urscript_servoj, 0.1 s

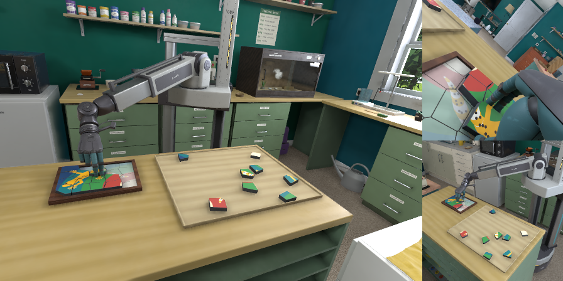R joints 34 74 161 54 -59 -86, 688 -255 36, 21 12 -97, 85 47 24, 43, tips 15 15 122, 24 73 123, 6 73 123, -8 29 65, -17 30 57. Torso joints 703. Base. Camera 1405 136 490, -92 0 -38, -4 100 9
servoj([0.5945, 1.2857, 0.161, 0.9397, -1.0318, -1.5017])
rq_move(136)
set_thumb([0.015, 0.015, 0.122])
set_index([0.024, 0.073, 0.123])
set_middle([0.006, 0.073, 0.123])
set_ring([-0.008, 0.029, 0.065])
set_little([-0.017, 0.030, 0.057])
set_torso([0.703])
set_base([0.000, 0.000, 0.0000])

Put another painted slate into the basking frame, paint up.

rq_move(134)
set_thumb([0.015, 0.014, 0.122])
set_ring([-0.008, 0.029, 0.064])
set_little([-0.016, 0.030, 0.057])
